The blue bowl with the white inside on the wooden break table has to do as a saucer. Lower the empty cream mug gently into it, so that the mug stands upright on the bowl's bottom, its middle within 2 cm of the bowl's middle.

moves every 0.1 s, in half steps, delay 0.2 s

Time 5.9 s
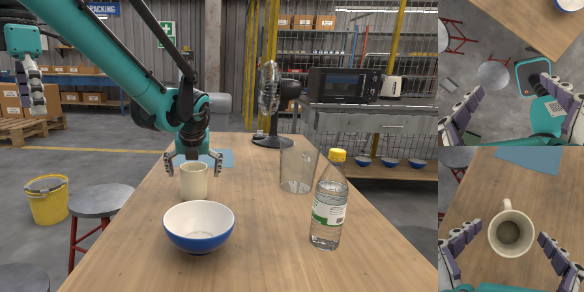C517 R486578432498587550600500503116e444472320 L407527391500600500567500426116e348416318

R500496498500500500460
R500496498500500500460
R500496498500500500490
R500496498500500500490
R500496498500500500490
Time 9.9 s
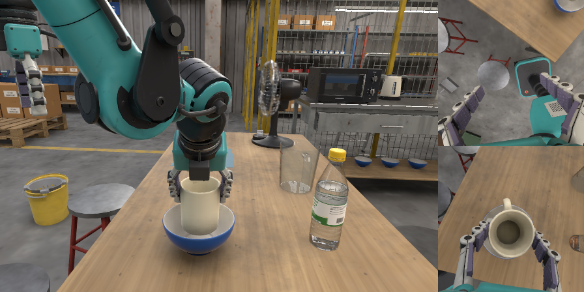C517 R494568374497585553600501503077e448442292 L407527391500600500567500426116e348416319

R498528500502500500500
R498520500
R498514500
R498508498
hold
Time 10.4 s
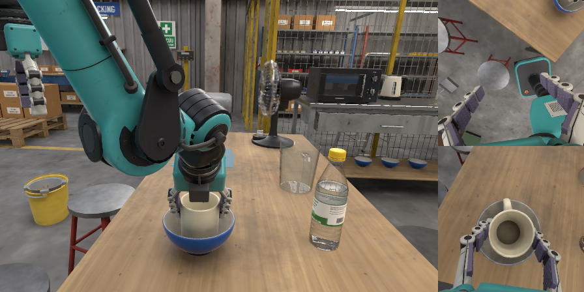C517 R494574374497584554600501503077e451447296 L407527391500600500567500426116e348416319

hold
hold
R500500498500500500523
hold
hold
hold
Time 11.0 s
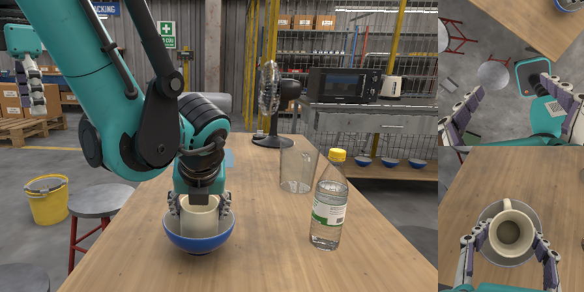C517 R494575374497584554600501503081e452448296 L407527391500600500567500426116e348416319

hold
R498496498
R498494498
R498482496
R500466494500500500515
R501436488
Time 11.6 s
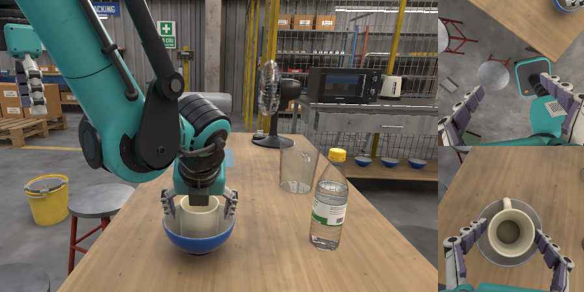C517 R494574374497584554600501503100e452447296 L407527391500600500567500426116e348416319

R499412482
R499394478
R500392474
R499404476
R499424480
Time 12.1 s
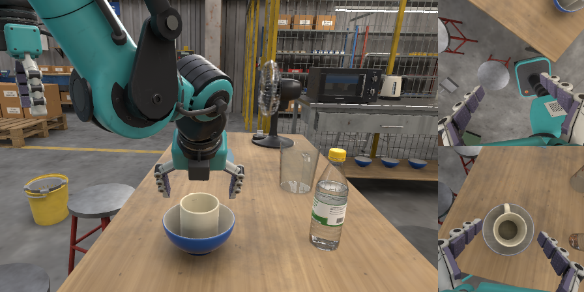C517 R494559371497584554600501503115e445437287 L407527391500600500567500426116e348416319

R499450486
hold
hold
hold
hold
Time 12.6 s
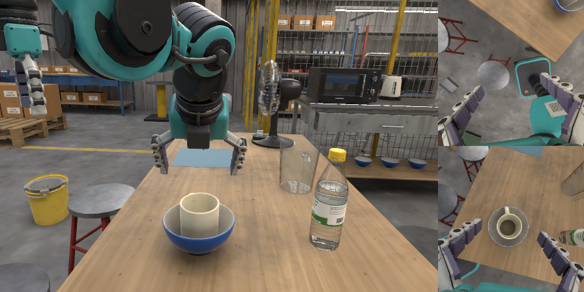C517 R494549369497584554600501503115e440431282 L407527391500600500567500426116e348416319

hold
hold
hold
hold
hold
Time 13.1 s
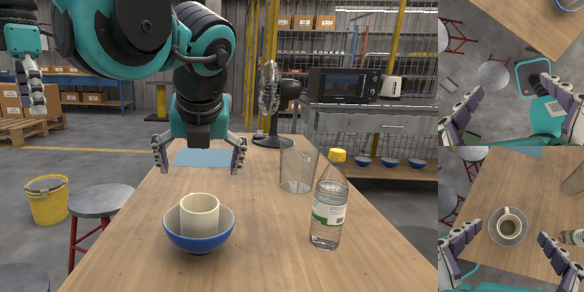C517 R494549369497584554600501503115e440431282 L407527391500600500567500426116e348416319

hold
hold
hold
hold
hold
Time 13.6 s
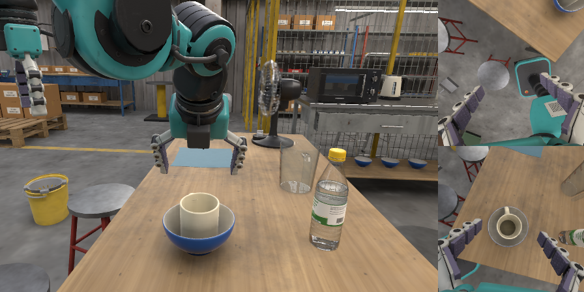C517 R494549369497584554600501503115e440431282 L407527391500600500567500426116e348416319

done
